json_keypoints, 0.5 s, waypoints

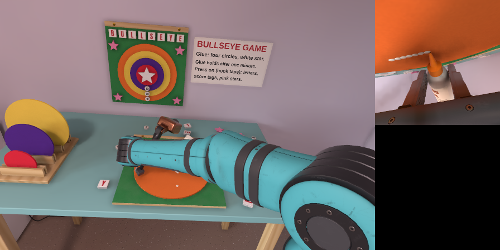R 517 361 49, 74 -43 -51, 50 86 0, 36. Camera -145 188 600, 84 18 -52, 25 -96 8
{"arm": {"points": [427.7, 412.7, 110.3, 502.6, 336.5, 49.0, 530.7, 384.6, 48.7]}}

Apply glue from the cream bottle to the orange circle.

{"arm": {"points": [446.9, 417.6, 137.3, 516.1, 342.4, 70.3, 542.1, 380.1, 70.6]}}
